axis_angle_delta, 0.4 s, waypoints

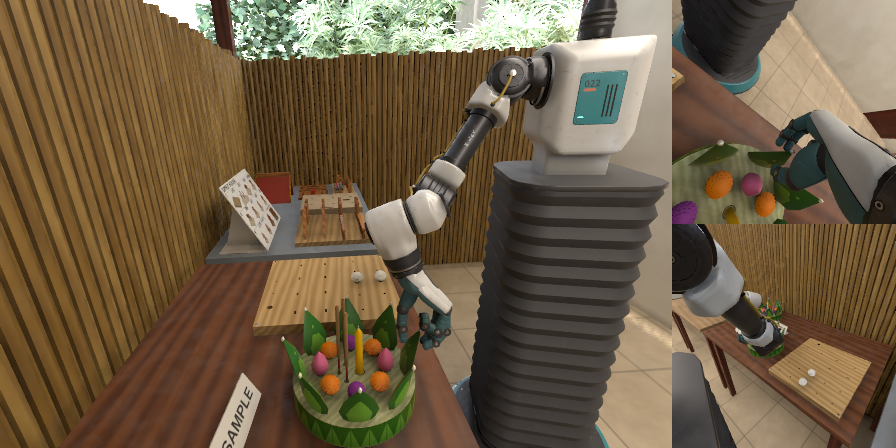R 440 -381 87, 23 -22 -95, -21 94 -27, 26, tips 14 26 125, 24 67 126, 7 67 125, -10 40 65, -22 39 59. Base. Camera 959 -391 493, -91 -23 -33, -23 97 -4

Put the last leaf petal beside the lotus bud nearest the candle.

position: -0.4 1.4 6.6; rotation: 0.15 0.21 -0.97 4.0; gripper: 2.6; thumb: 0.0 0.0 0.0; index: 0.0 0.0 0.0; middle: 0.0 0.0 0.0; ring: 0.0 0.0 0.0; little: 0.0 0.0 0.0
base: 0.0 0.0 0.0
